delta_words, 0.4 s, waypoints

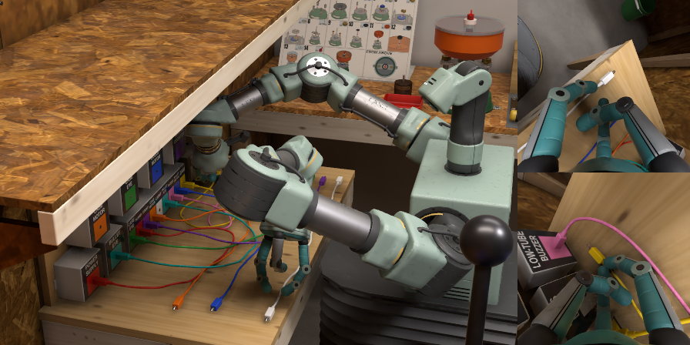R -116 831 1778, 4 81 59, -6 59 -81, 14, tips 0 28 100, 9 4 144, -6 3 143. L 22 803 1242, -18 81 -56, -25 -59 -77, 29, tips 0 -28 102, 17 -10 146, -17 -10 146. Base. Camera 846, 0 42 91, 100 1 0

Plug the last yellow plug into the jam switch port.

R right 7 up 1 near 5 cw 6 close 14t500500501i491499496m510498495 L tipaway 0 open 1t500500500i500500500m500500500 B500500500
